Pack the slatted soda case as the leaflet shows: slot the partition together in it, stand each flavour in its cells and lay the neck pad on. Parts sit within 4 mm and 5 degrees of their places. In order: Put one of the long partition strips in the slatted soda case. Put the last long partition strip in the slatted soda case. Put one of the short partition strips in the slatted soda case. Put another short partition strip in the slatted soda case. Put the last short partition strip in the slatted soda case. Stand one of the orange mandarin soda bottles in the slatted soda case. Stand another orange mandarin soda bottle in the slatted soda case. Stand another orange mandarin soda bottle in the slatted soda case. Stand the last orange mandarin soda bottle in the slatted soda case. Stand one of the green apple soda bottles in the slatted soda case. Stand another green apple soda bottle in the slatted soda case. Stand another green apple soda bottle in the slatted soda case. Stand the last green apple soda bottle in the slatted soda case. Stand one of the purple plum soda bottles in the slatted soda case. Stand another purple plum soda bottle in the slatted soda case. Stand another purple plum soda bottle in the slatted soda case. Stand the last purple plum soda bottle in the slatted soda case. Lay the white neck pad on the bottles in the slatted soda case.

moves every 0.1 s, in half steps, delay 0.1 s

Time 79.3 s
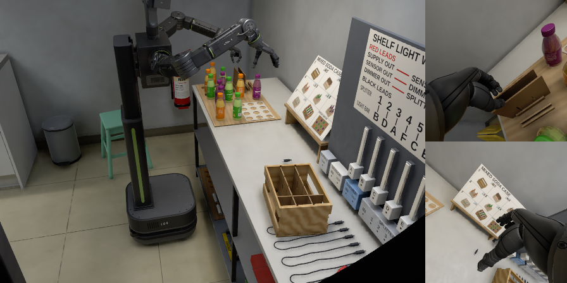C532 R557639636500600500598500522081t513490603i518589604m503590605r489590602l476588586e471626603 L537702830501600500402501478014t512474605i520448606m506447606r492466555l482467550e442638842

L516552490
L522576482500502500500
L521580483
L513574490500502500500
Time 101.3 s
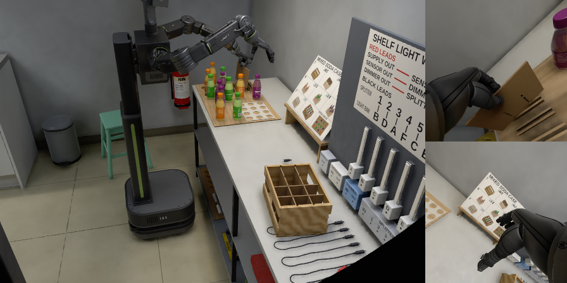C532 R554639651500600500597500524081t513490603i518589604m503590605r489590602l476588586e469626616 L550707831500600500402500478000t513468604i520454606m504458605r492465547l482465543e456643845

L490374497499508502500t500490497i499504498m501505497r499499500e479452507
L482378493500516500500e475456508
L472394490500526500500e469464513
L466410488500536500500
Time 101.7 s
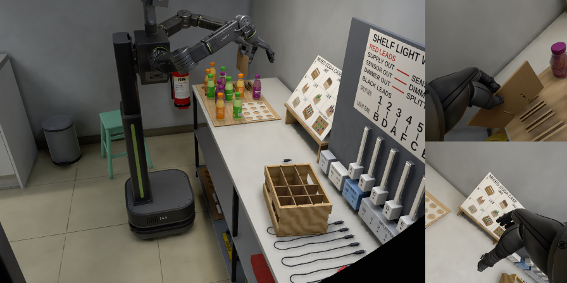C532 R554639651500600500597500524081t513490603i518589604m503590605r489590602l476588586e469626616 L548686830500600500401500486000t513468605i520455605m506457606r491464547l482465543e451635847

L460434486499542502500m499507497
L457454483500544500500
L455470482500546500500
L455480482500546500500
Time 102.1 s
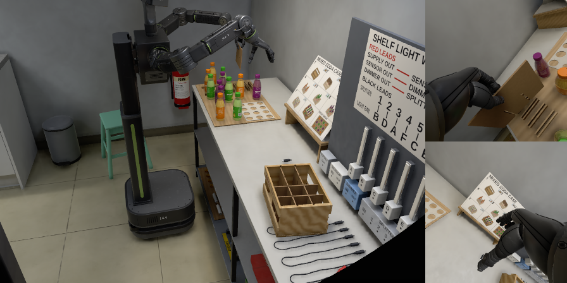C532 R554639651500600500597500524081t513490603i518589604m503590605r489590602l476588586e469626616 L541677827500600501401500511000t513468605i520455605m506457606r491464547l482465543e445634850

L457488483499544502500
L460492486499540502500
L466496488499534502500
L475498493500526500500
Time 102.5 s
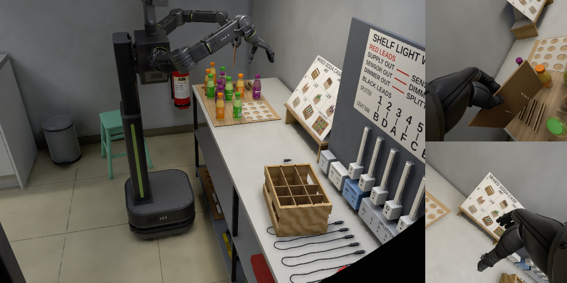C532 R554639651500600500597500524081t513490603i518589604m503590605r489590602l476588586e469626616 L534675824500600501406500535000t513468605i520455605m506457606r491464547l482465543e441636853

L484500495
hold
hold
L498498499499500502500
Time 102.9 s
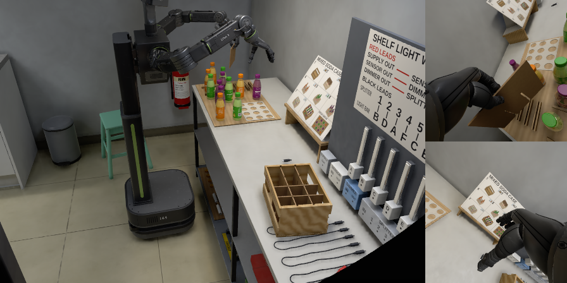C532 R554639651500600500597500524081t513490603i518589604m503590605r489590602l476588586e469626616 L533675824500600501409500541000t513468605i520455605m506457606r491464547l482465543e440636853

Lt499490497i500503499m499507496
hold
L497500500
B501494493
